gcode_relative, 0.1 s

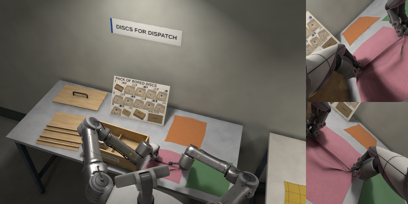R 590 -60 18, 1 0 -100, 100 10 0, 0, tips 16 39 135, 27 53 135, 7 57 137, -11 52 132. L 599 132 17, 0 0 -100, -99 17 0, 0, tips 17 -39 135, 25 -52 135, 9 -53 136, -11 -51 132. Base. Camera -464 -180 1539, 70 22 -68, 32 -95 2

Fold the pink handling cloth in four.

T1 G91 G1 X-0.1 Y-0.2 Z1.4
T2 G91 G1 X0.4 Y0.3 Z2.0
